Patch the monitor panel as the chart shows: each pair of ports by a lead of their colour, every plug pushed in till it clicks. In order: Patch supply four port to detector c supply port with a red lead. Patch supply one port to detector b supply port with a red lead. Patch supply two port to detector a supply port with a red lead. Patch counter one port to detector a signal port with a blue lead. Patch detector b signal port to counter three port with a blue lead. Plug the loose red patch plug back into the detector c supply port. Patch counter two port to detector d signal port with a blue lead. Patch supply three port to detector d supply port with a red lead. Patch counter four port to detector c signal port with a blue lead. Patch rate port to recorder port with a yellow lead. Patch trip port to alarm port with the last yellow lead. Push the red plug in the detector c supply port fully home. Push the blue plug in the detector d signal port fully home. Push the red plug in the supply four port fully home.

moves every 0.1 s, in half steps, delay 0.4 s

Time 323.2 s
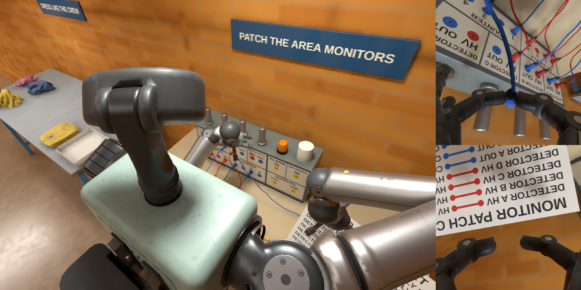C542 R582687355548582532451495587026t500477629i523601631m500521630r477602629e601589303 L501691458505582557400505501009t500517629i523423645m500490631r477423645e435688387

B497541500
B498530500
B499518500
hold
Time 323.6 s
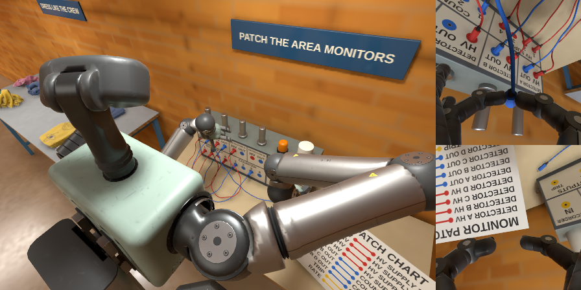C542 R559687370548582532451495587026t500477629i523601631m500521630r477602629e578589316 L478691472505582557400505501009t500517629i523423645m500490631r477423645e413688401

hold
hold
hold
hold
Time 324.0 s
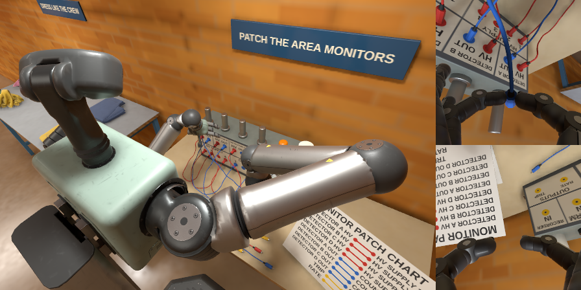C542 R547687377548582532451495587026t500477629i523601631m500521630r477602629e566589323 L465691480505582557400506501009t500517629i523423645m500490631r477423645e401688409

hold
hold
Lm500512494
hold
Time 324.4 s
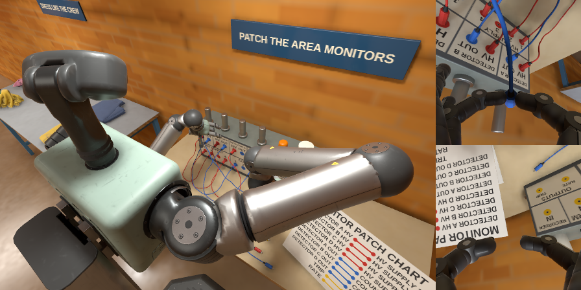C542 R549687376548582532451495587026t500477629i523601631m500521630r477602629e567589324 L467690478505582557400505501009t500517629i523423645m500490631r477423645e401688409

hold
hold
R492514512e494496525 L486502490
R489532528502504500500e486498559 L474508478
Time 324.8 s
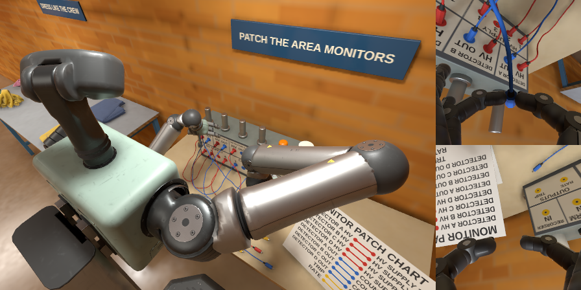C542 R548687377548582532451495587026t500477629i523601631m500521630r477602629e566589324 L466691479505582557400505501009t500517629i523423645m500490631r477423645e401688409

R486554547502506502500e481518578 L459516464500502500500
R483574564502506502500 L445522455500504500500
R480586571502508502500 L435526444500504500500
R481592574504508501500e476586573 L430528435
